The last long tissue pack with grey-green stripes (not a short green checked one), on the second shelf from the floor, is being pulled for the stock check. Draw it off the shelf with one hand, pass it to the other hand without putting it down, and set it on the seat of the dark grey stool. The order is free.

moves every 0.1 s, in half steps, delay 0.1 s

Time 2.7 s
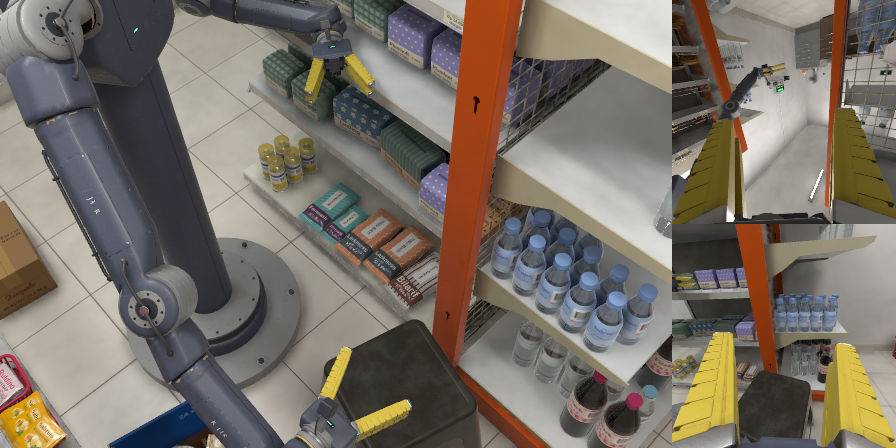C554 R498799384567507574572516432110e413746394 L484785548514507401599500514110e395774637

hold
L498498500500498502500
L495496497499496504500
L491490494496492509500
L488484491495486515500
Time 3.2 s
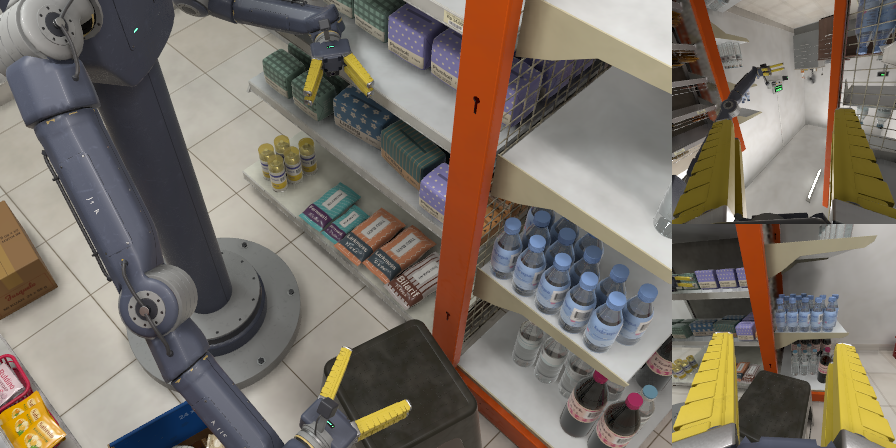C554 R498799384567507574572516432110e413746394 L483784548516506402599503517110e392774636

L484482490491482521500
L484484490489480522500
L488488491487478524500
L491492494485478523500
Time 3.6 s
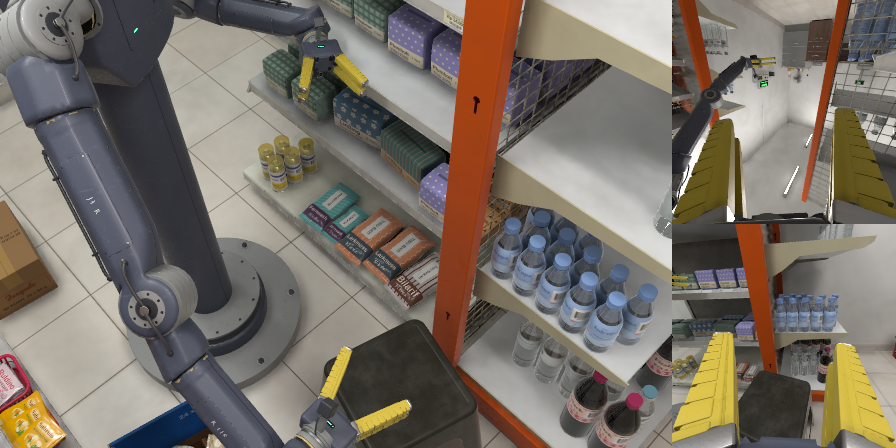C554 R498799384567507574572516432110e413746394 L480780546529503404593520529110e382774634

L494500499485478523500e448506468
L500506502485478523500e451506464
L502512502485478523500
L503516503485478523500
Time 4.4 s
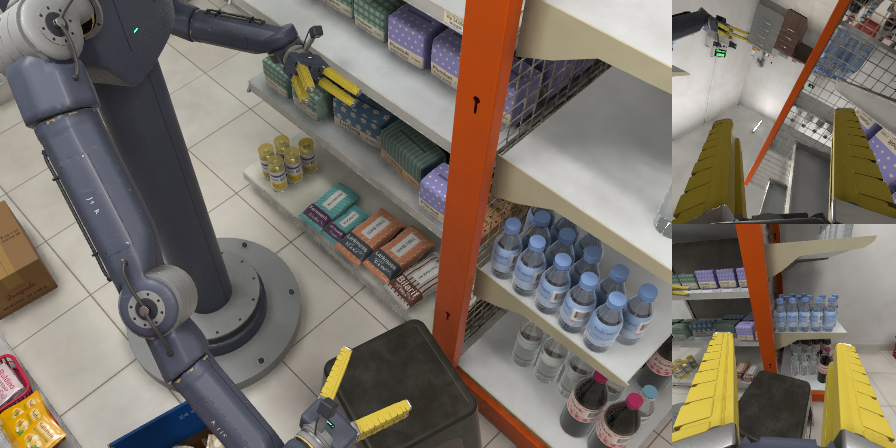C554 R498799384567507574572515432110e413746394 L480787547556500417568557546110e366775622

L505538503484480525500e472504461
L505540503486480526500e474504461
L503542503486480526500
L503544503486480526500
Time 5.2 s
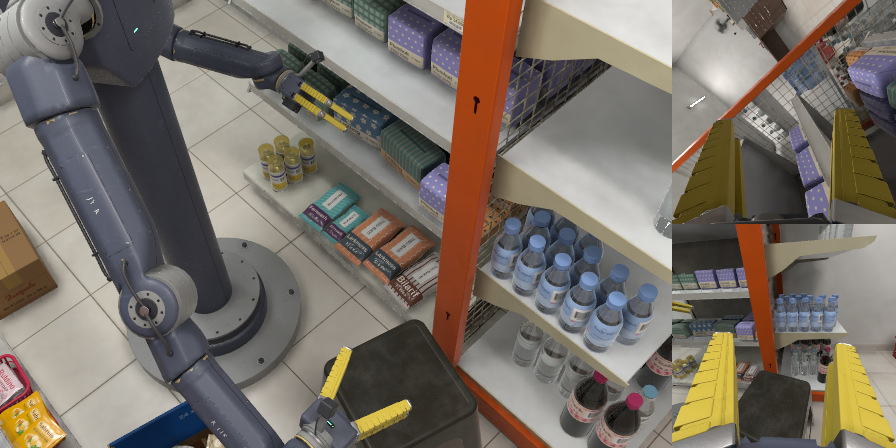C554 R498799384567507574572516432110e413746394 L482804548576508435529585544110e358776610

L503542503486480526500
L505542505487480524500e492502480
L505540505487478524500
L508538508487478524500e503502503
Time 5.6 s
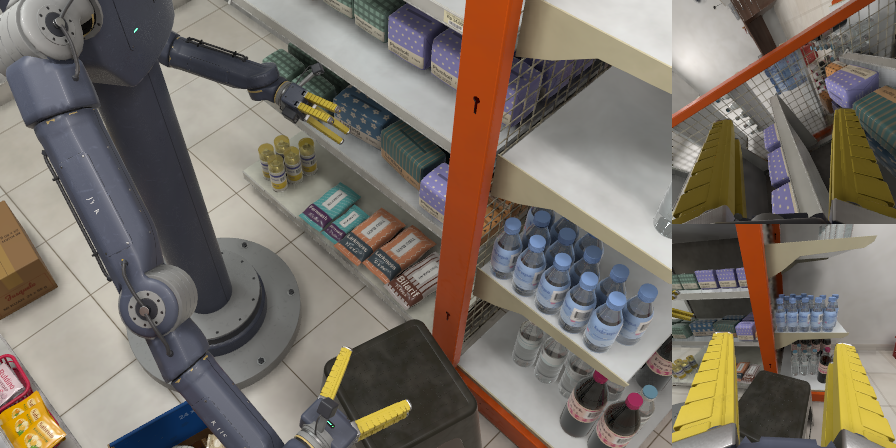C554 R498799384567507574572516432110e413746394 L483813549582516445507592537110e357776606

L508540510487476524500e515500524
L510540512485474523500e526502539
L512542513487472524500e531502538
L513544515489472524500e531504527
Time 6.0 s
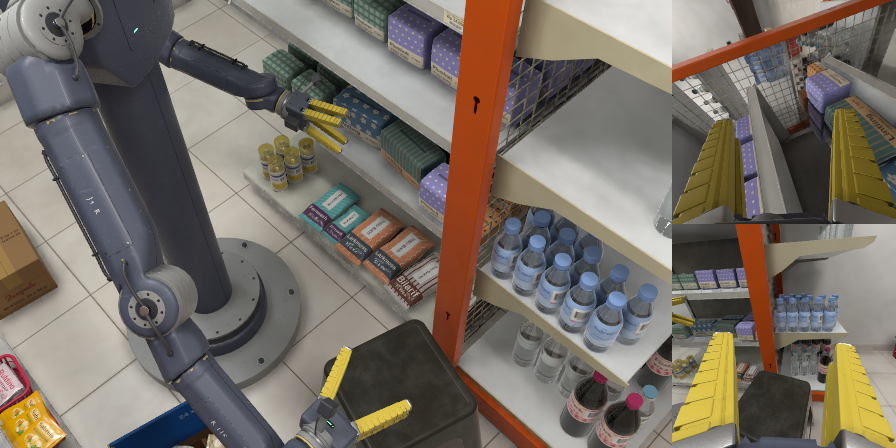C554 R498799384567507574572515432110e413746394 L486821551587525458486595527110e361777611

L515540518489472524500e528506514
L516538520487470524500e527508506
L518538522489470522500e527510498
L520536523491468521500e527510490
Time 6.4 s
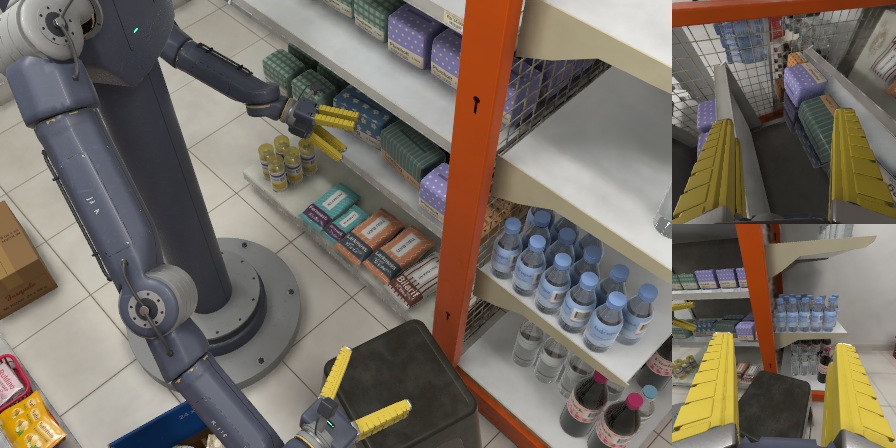C554 R498799384567507574572516432110e413746394 L489829555589536474466593513110e366778612

L523534524491468521500e527512481
L523532526491468523500e526512475
L525532528493468521500e527514471
L525530526495468521500e530514468
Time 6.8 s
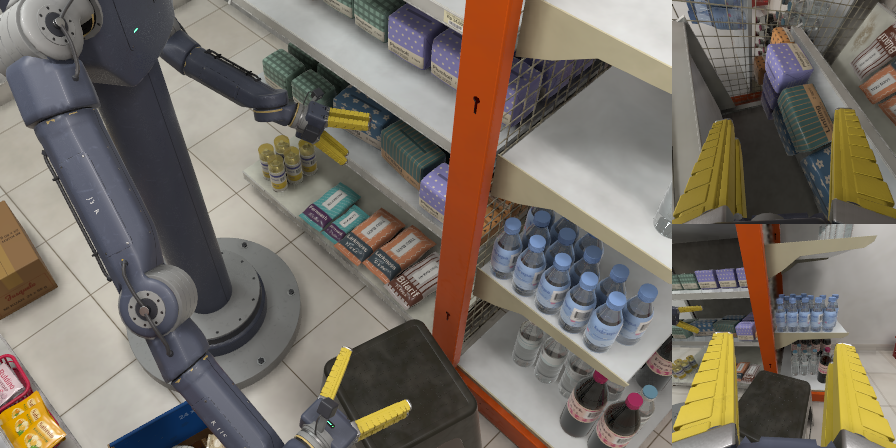C554 R498799384567507574572515432110e413746394 L494836561587548491451587498110e371781607

L525528524495468521500
L525524524493466521500
L525522524496466518500
L523516524497466516500
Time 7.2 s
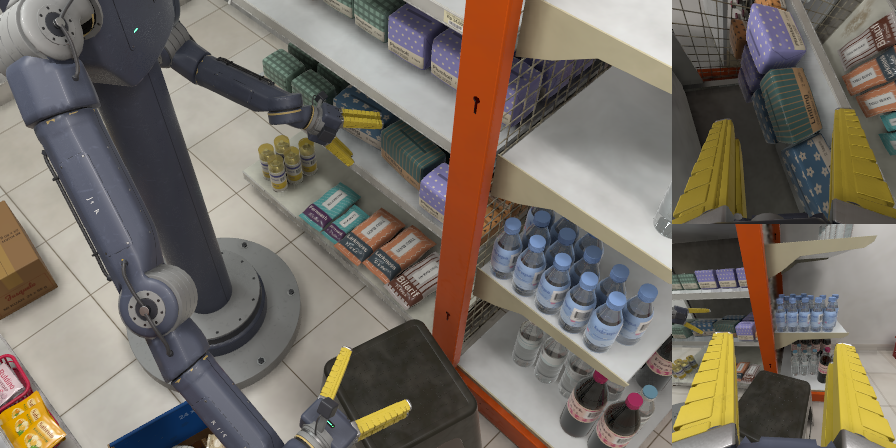C554 R498799384567507574572515432110e413746394 L499841566580560509442580482110e378784598

L523512524497466516500
L521508523497466514500
L518504522500468510500
L514500520500470508500
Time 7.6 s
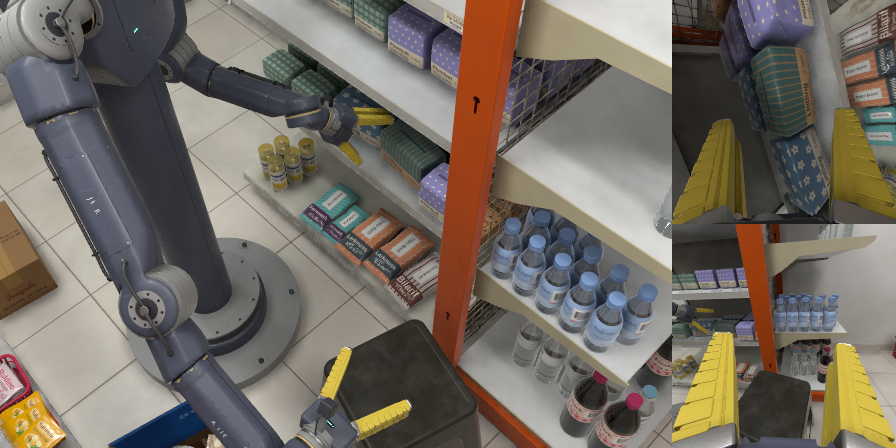C554 R498799384567507573572516432110e413746394 L503843571570567525441574467110e384785586

L511498515501476504500
L508496510500484502500
L503498507500492502500
hold
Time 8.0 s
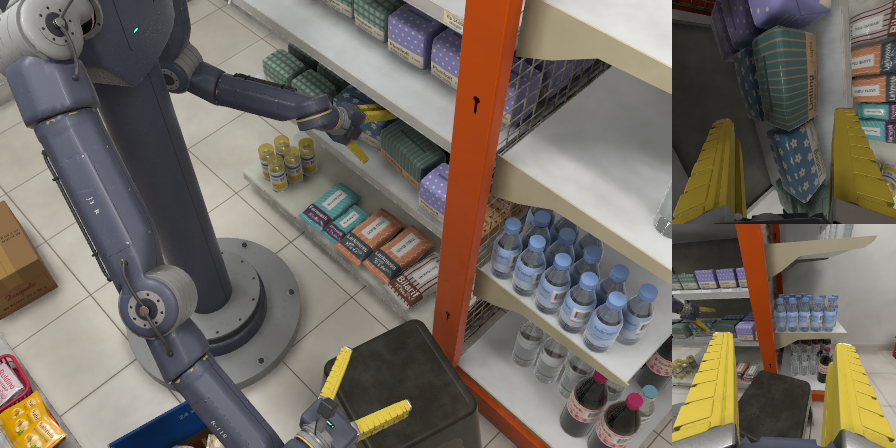C554 R498799384567507574572515432110e413746394 L505843573564569533444572459110e387786580

L500500500
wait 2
L504504501
L510510502
L520522504
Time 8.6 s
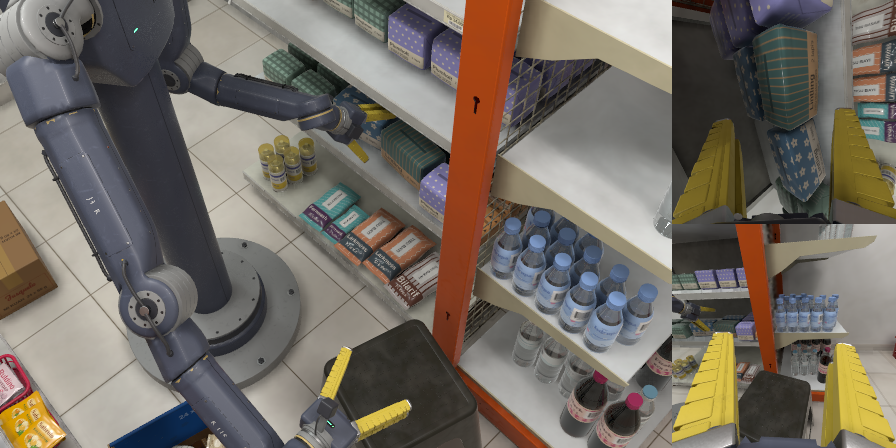C554 R498799384567507574572516432110e413746394 L506843573564569533443572459110e388786580

L530532505e535502508
L538542506e547502508
L539544507500502500500
L539544507
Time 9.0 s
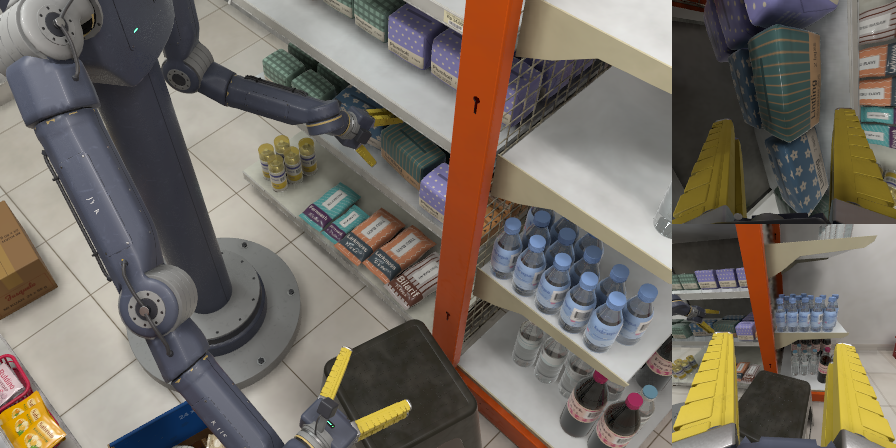C554 R498799384567507574572516432110e413746394 L512850574564569533444572459110e397786581

L537542508
L531536509
L525528510
L523524509
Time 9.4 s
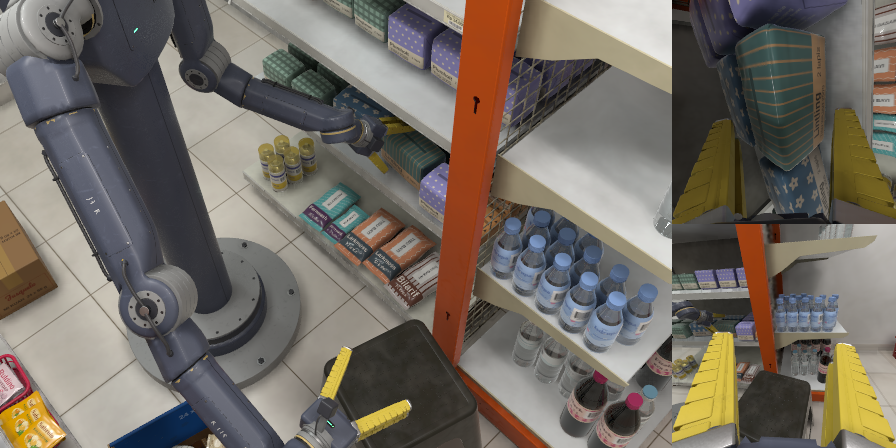C554 R498799384567507574572515432110e413746394 L519859576564569533443572460110e405786580

L520522511
L517516508
L509510506
L505506503
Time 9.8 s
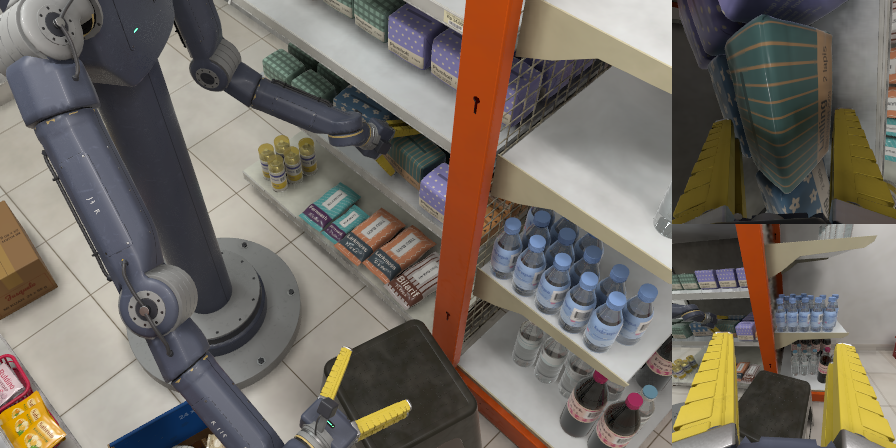C554 R498799384567507574572515432110e413746394 L523862578565569533443572460110e410785581

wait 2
L500500500500500500460
L500500500500500500460
L500500500500500500460
hold
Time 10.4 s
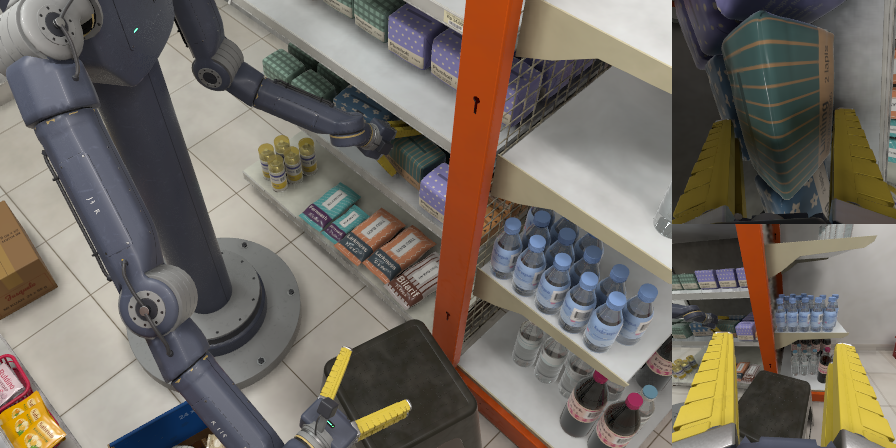C554 R498799384567507574572516432110e413746394 L524863578564569533443572460110e411785581

hold
L500500500500500500462
hold
hold
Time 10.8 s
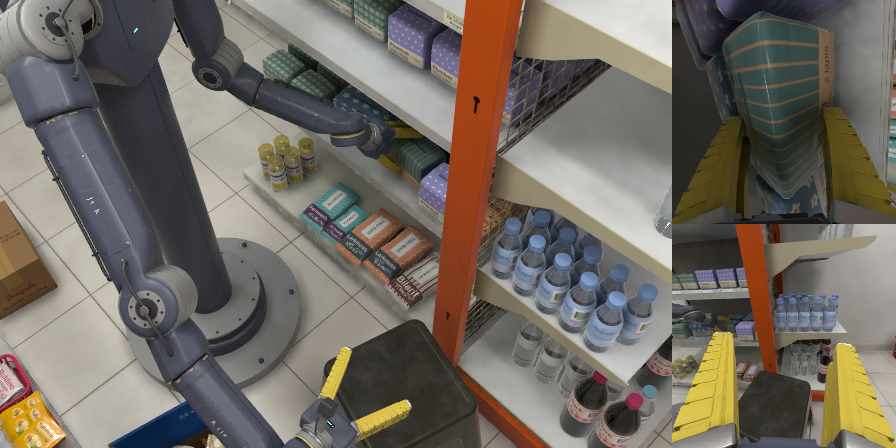C554 R498799384567507574572516432110e413746394 L524863578564569533443572460082e411785581

hold
L500500500500500500494
hold
L498496498
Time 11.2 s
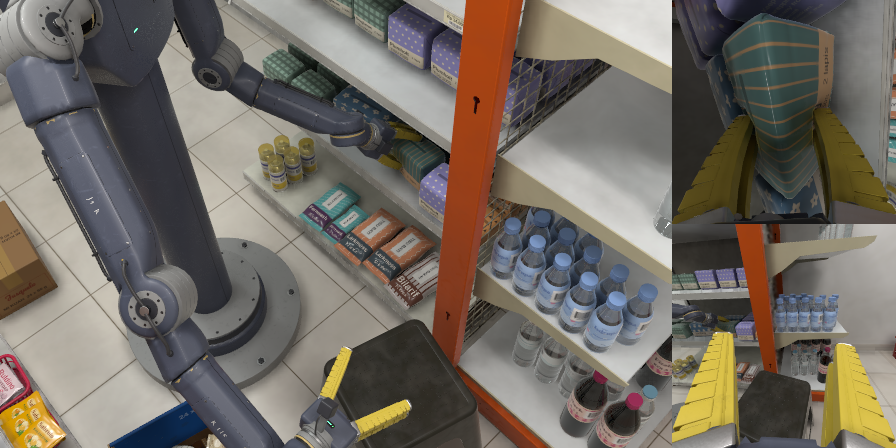C554 R498799384567507574572516432110e413746394 L524863578564569533443572460071e411785581

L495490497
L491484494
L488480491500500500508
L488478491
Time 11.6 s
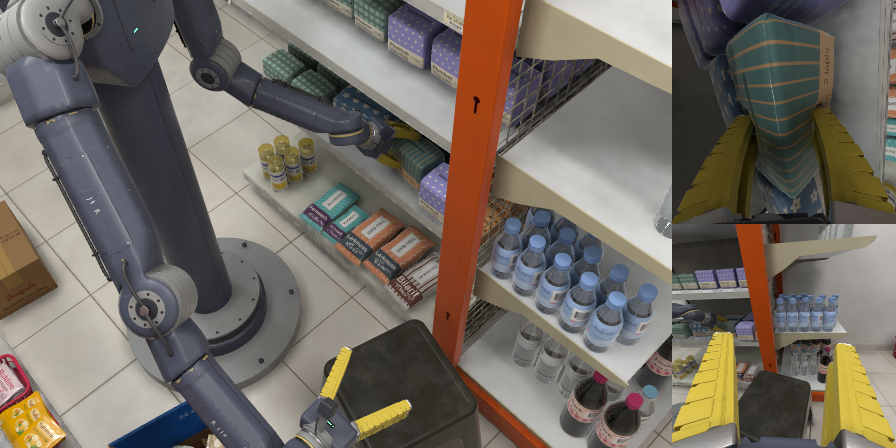C554 R498799384567507574572515432110e413746394 L522861577564569533443572460071e408786580

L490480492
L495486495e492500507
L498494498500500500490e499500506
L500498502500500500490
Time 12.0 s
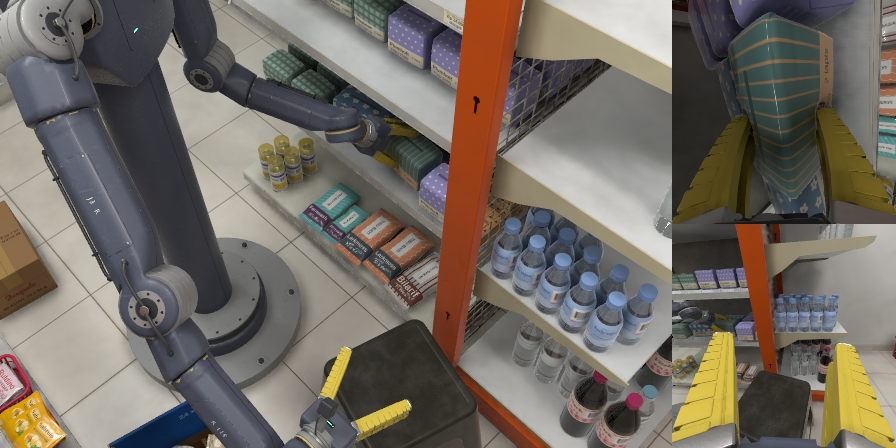C554 R498799384567507574572516432110e413746394 L521858576564569533443572460078e406786581

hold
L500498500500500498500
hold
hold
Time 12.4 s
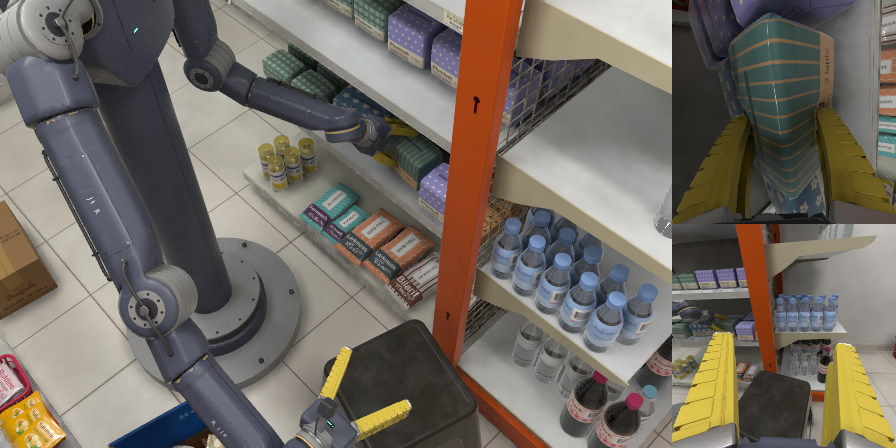C554 R498799384567507574572516432110e413746394 L521857576565569533443572460078e406786581

hold
hold
hold
hold
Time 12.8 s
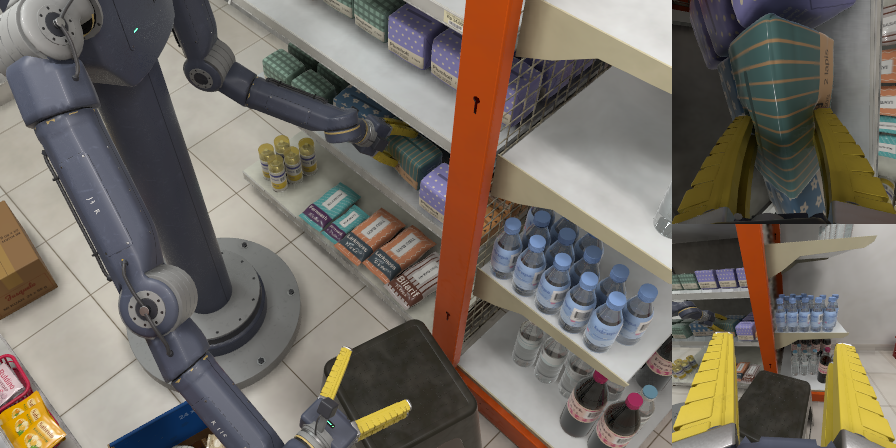C554 R498799384567507574572516432110e413746394 L521857576565569533443572460071e406786581

hold
hold
hold
hold
hold
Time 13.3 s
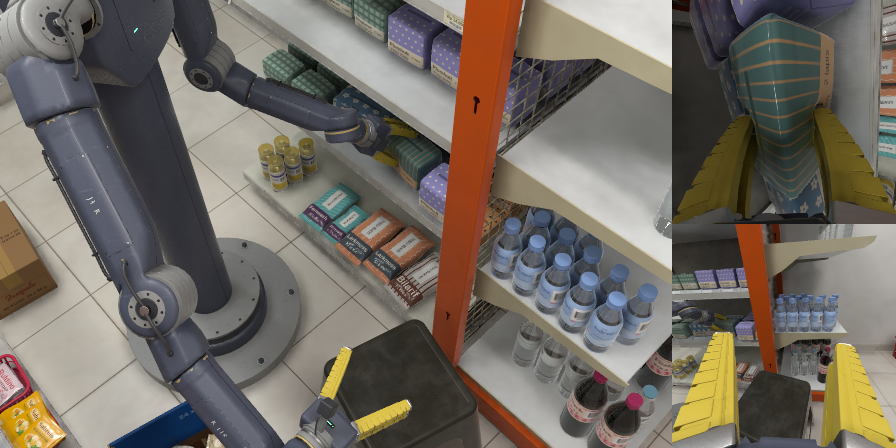C554 R498799384567507574572516432110e413746394 L521857576565569533443572460071e406786581

hold
L495496495
R500500502 L488492491
R502502511498498502500 L475488482
R503504521493494503500 L463484473
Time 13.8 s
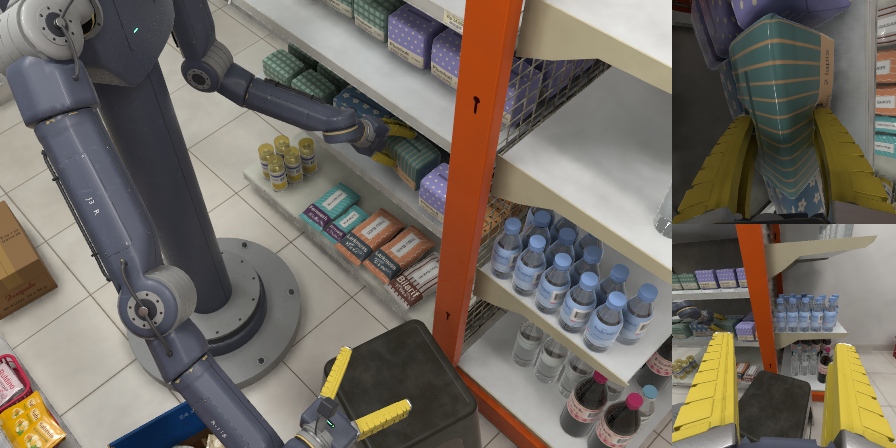C554 R498799384567508574572515433110e411747394 L518856574565569533443572460071e403786580

R507508543489490506500 L449482462
R509510561482488508500 L438484456
R510514582477484509500 L439484443500504500500
R512516593475480511500 L447484433500510498500e449496479
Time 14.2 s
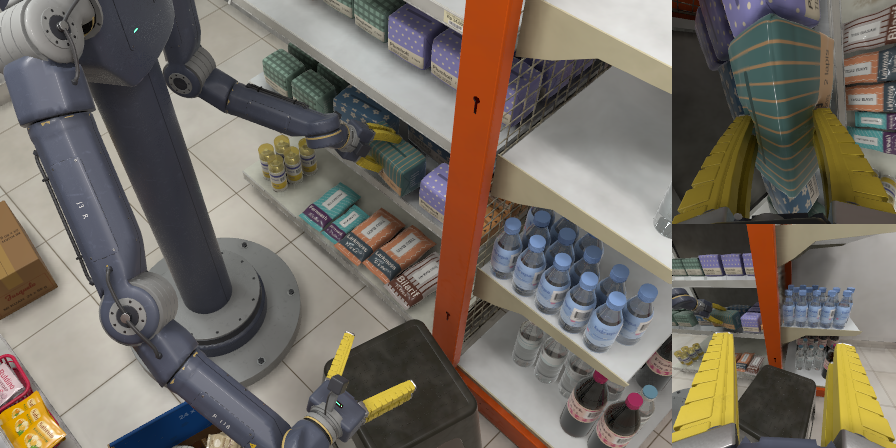C554 R500801396560520578577512438110e402750393 L506853565565569532443572460071e391786575

R513516599473478512500 L466480421500518498500e465496484
R513516597471478512500 L483476410501524496500e480496487
R513518597473478512500 L502468398501532496500
R515516598473478512500 L509468393501536496500
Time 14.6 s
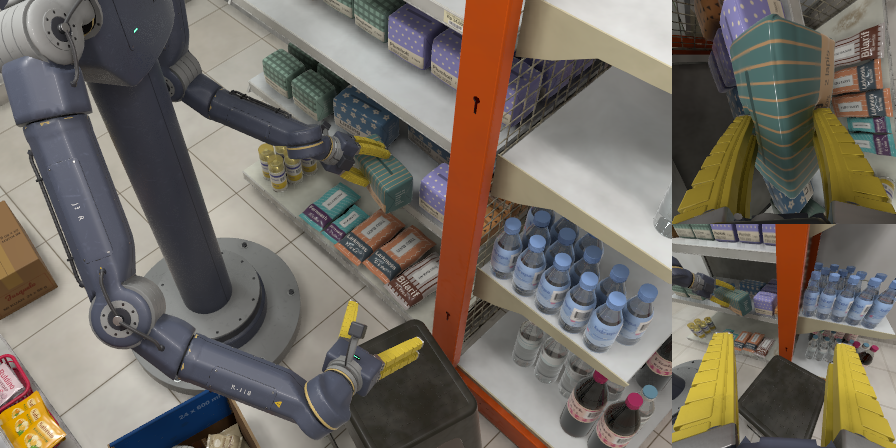C554 R504805417545540580585508449110e400751393 L502848547570568521438573471071e386785572

R513516597473478512500 L514466392501538496500
R513516597473478512500 L514464390499538496500
R515516600470478514500 L516464391498540498500
R515514598471478512500e554494522 L516464391500540498500
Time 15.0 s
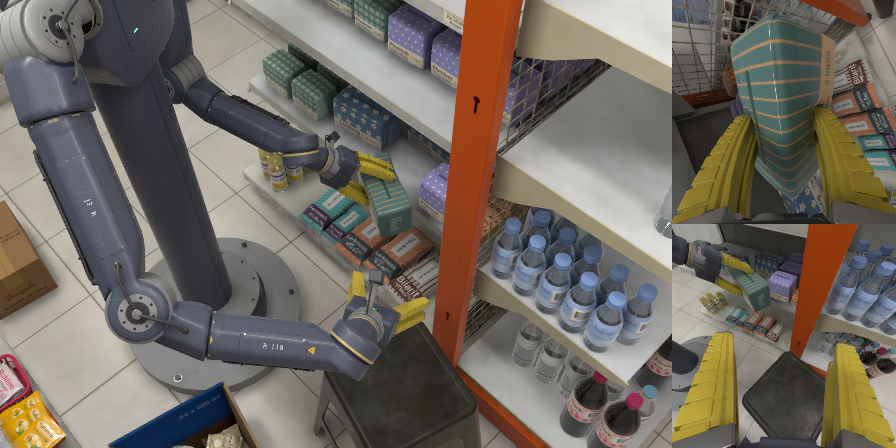C554 R507809437528559576592507461110e408749395 L505841524575566502435575488071e390785570

R516514596473478512500e561496530 L516466393501540496500
R514516595473480512500 L514466392499538496500
R514514585475482511500 L511468402498534498500e554500506
R510512574479482510500 L511470412498532498500e554500506
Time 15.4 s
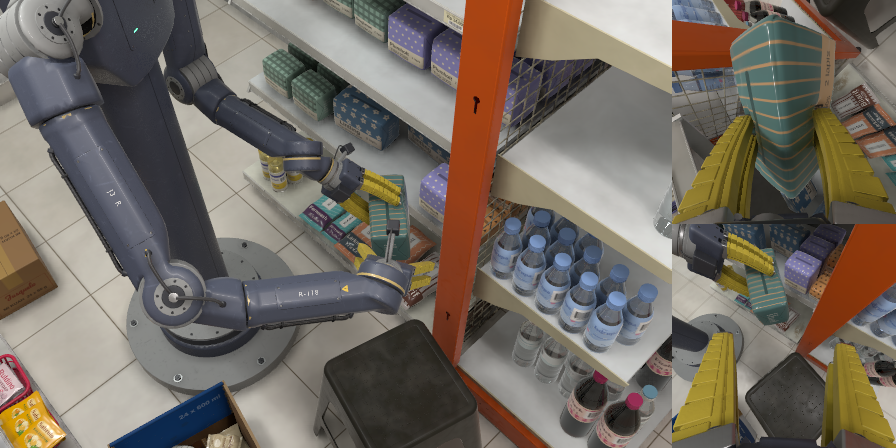C554 R510812457512574566596508473110e420748401 L507834502575564483436576506071e399785569

R507508551484488507500 L510480439498524498500
R505504532489492504500 L506488462498516500500
R501502515495496503500 L502494482
hold
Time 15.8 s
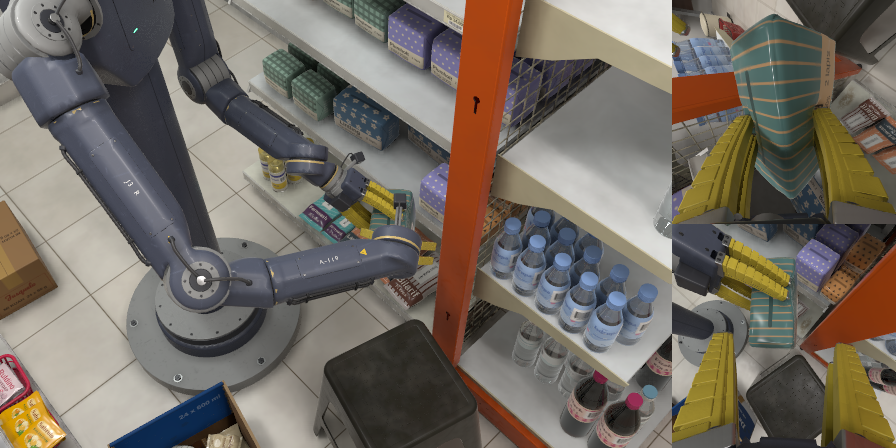C554 R511813464505579560597510479110e427747405 L508831493573564474437577514071e405785569

hold
hold
hold
hold
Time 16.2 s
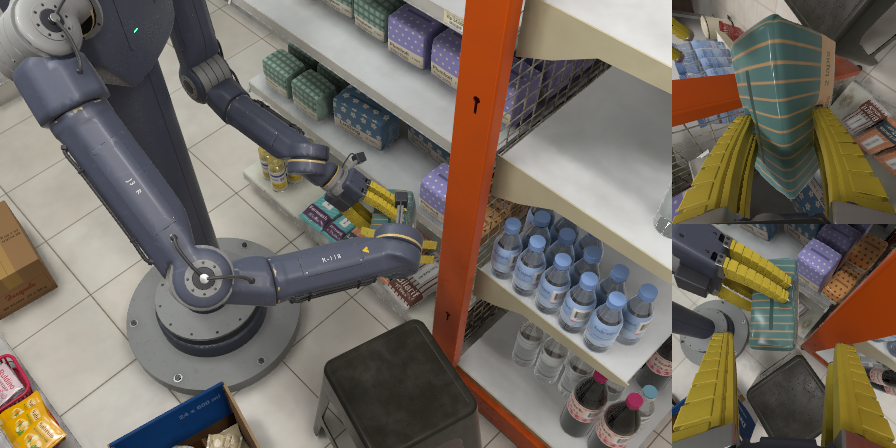C554 R511813464505579561597511479110e428746405 L508831493572564474437577513071e405785569

hold
hold
hold
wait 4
R497506505
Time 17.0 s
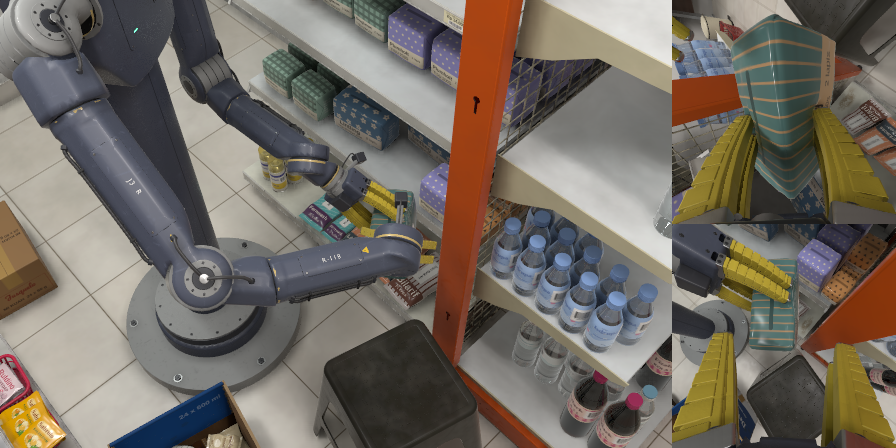C554 R511813464505579561597511479110e428747405 L508831493572564474437577513071e405785569

R495516513
R490530525500496498500
R487540530
R484546535502496498500
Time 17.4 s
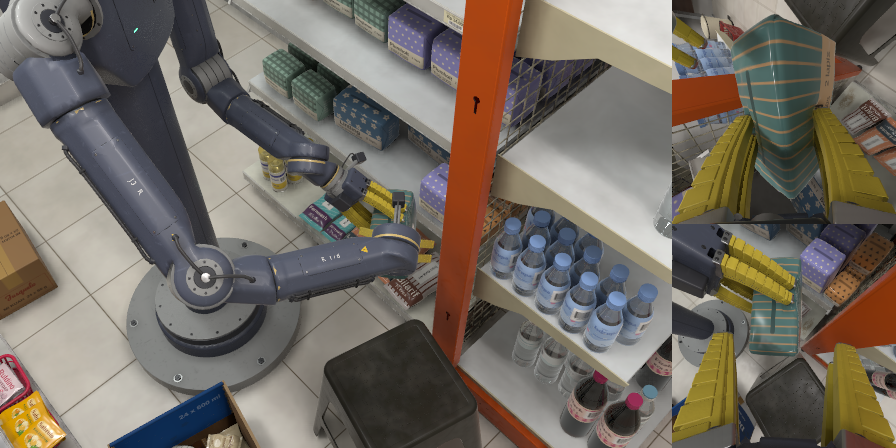C554 R510818469504579561598510481110e427749408 L508831493572564474437577513071e405785569

R486548534502496498500
R489542532500496498500
R492536529
R492530525
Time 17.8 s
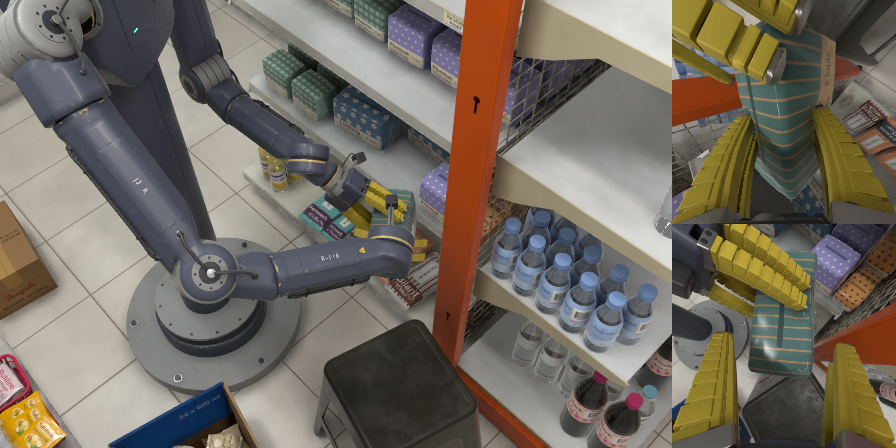C554 R507827475503579562598509483110e427754414 L508831493572564474437577513071e405785569

R496526520500500498500
R499518514
R499512512
hold
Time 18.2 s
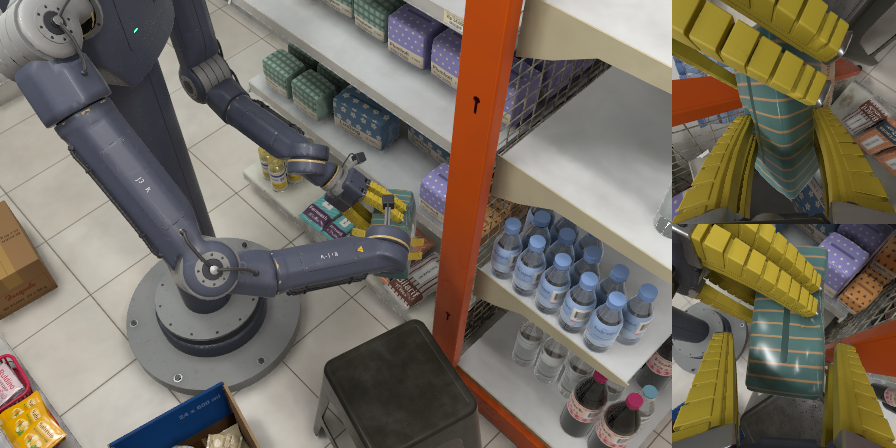C554 R507831479504578562598508483110e427756417 L508831493572564474437577513071e405785569

hold
hold
R500500500500500500460
R500500500500500500460
R500500500500500500460
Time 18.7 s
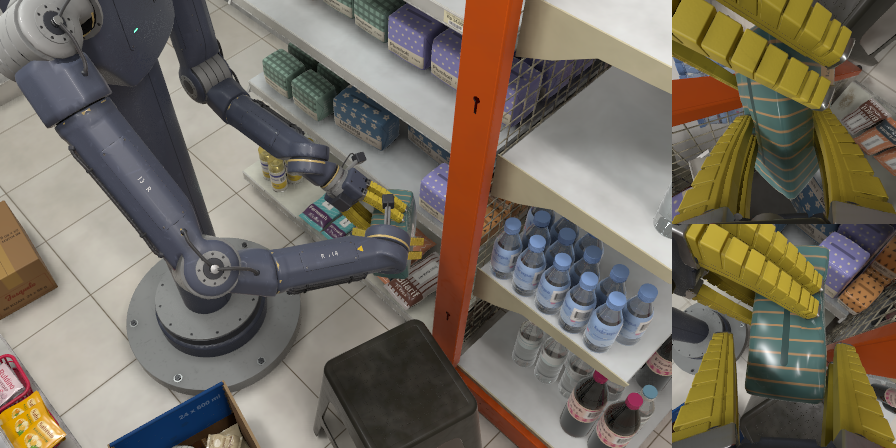C554 R507832479504578562598508483110e427756417 L508831493572564474437577513071e405785569

hold
R500500500500500500460
R500500500500500500464
hold
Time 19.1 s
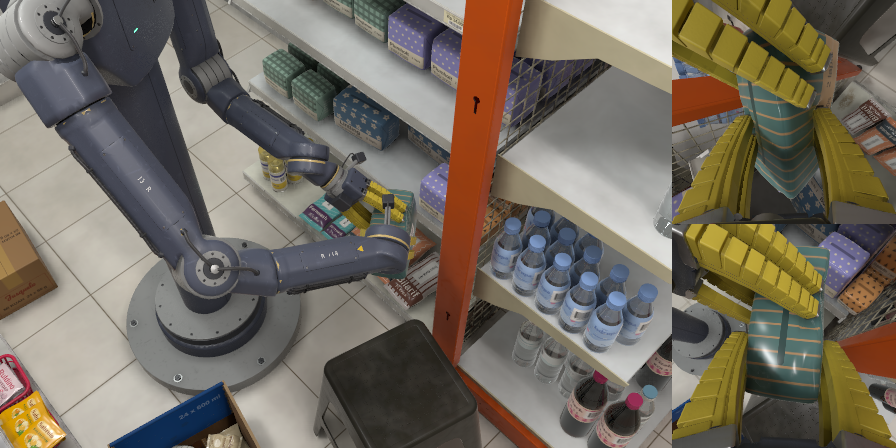C554 R507831479504578562598508483073e427756417 L508831493572564474437577513071e405785569

hold
hold
hold
L502500500500500500540
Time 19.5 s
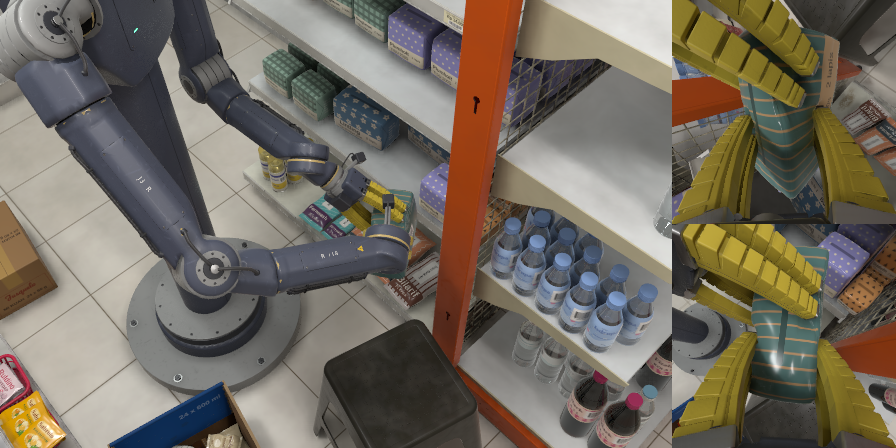C554 R507832479504578562598508483062e427756417 L508831493572564473437577514071e405785569

R498500500500500500494
hold
hold
hold
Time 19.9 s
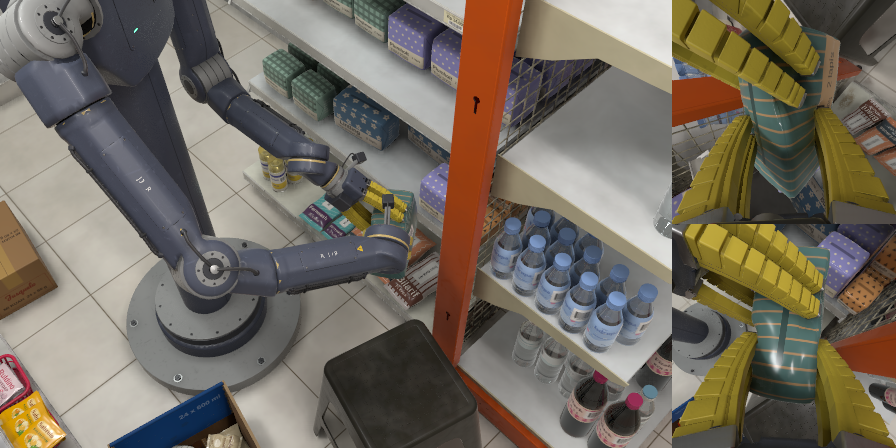C554 R506832479504579562598508483060e427756417 L508831493572564473437577514084e405785570

hold
hold
hold
R502498500500500500507
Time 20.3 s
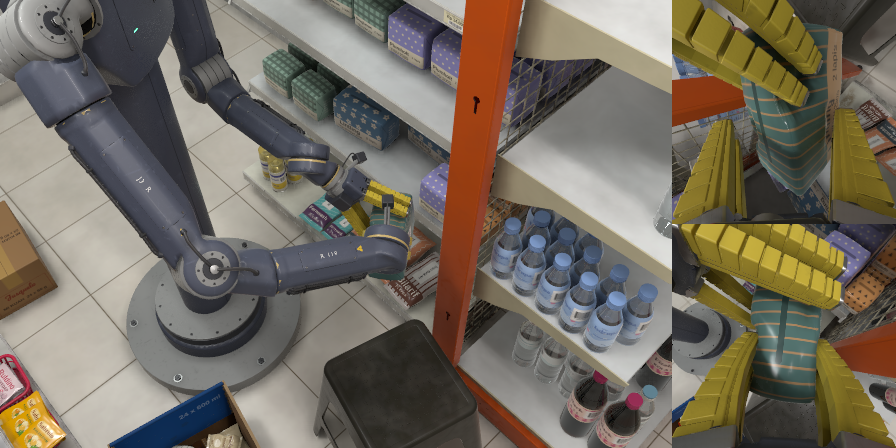C554 R506832479504579562598508483060e427756417 L509831493572564473437577514110e405785569

hold
hold
hold
hold
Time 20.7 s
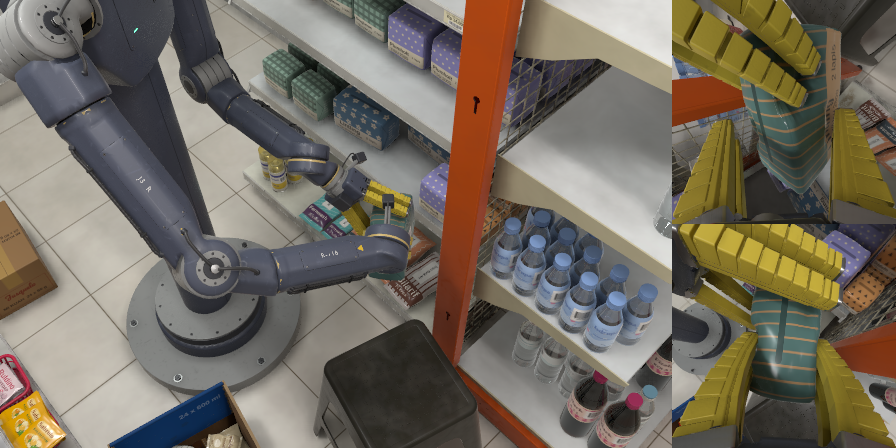C554 R507832479504579561598508483061e427756417 L508831493572564473437577514110e405785569

hold
hold
hold
hold
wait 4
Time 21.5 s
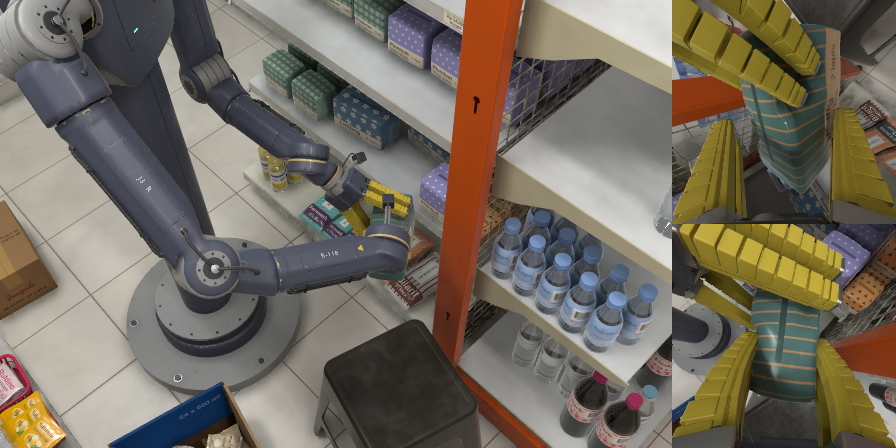C554 R507832479504579561598508483061e427756417 L508831493572564473437577514110e405785569

hold
hold
hold
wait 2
R499500496 L493494505
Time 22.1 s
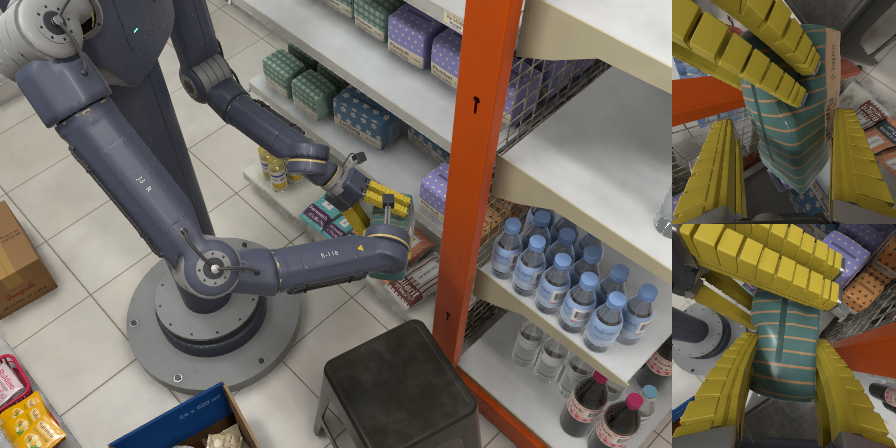C554 R507832479504579561598508483061e427756417 L508831493572564473437577514110e405785569

R498502489 L484486509
R497506477502502500500 L471474518
R495512466502506500500 L462464524
R494518454502514500500 L454460531
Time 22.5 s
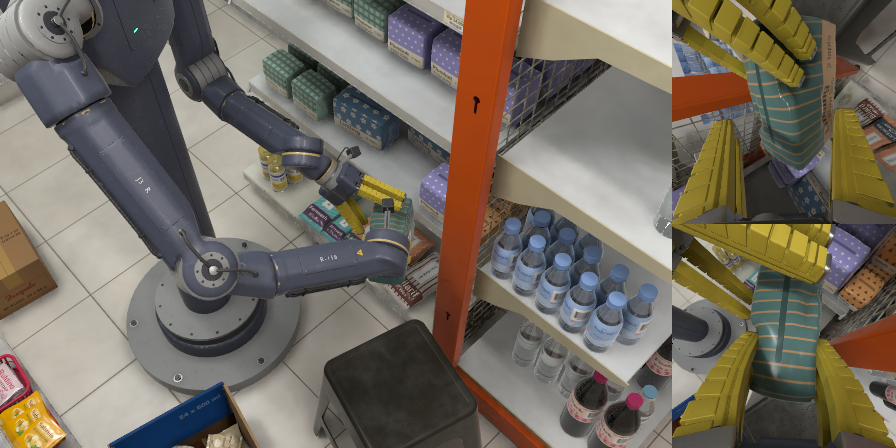C554 R506833475505579562598509481061e426756416 L503826496572564473437577513110e400786573

R494524445500522500500e456516484 L457460529
R494530435500532500500 L469468522
R493534431502536498500 L480480514
R493534429502538498500 L490490506
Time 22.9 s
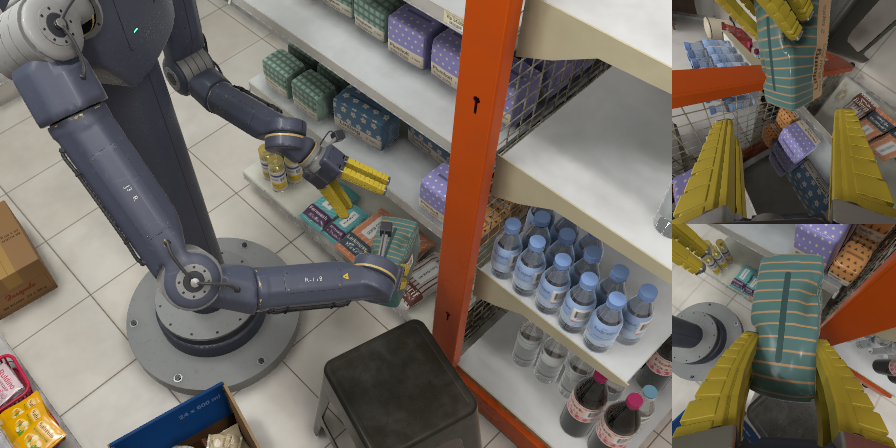C554 R505839462517578560592509462061e417759412 L496820501572564473437577514110e393786578

R494534427500540498500
R496534427500540498500
R495534429502538498500
R494534427502540498500
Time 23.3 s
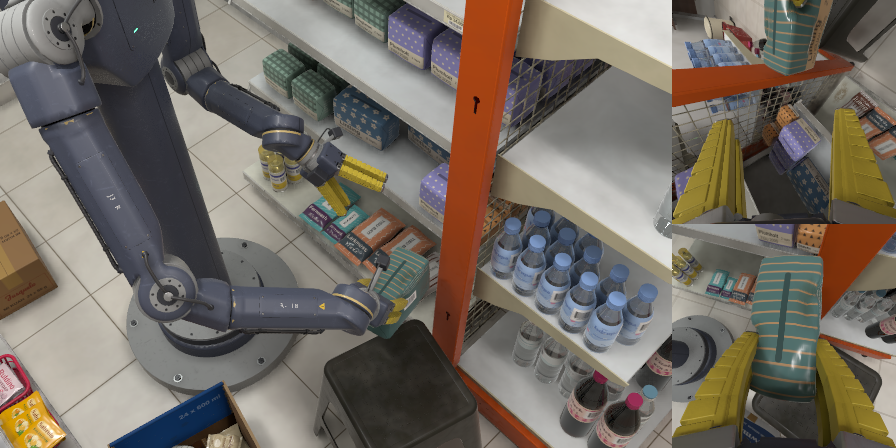C554 R503846447533577554578510439060e407763410 L496819501572564473437577514110e392786579

R493534429500540498500
R494536427500540498500
R495534429500538498500
R493534429500538500500
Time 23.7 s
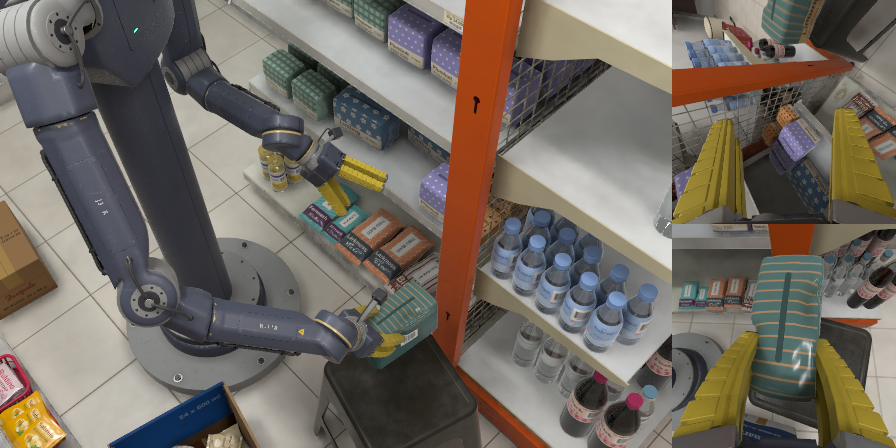C554 R502854432547577544559510420060e399766411 L496819501572564473437577514110e392786579

R492534433500538500500e476518517
R495534441500532498500
R496536454500526498500
R498536471498518500500
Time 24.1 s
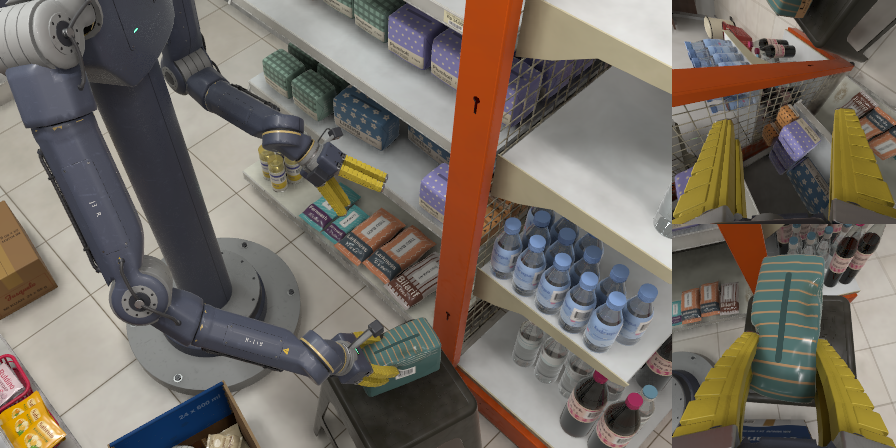C554 R501861420555576533539511409060e397769415 L496819501572564473437577514110e392786579

R499536485498510500500
R501530494
R500526498
R500518500
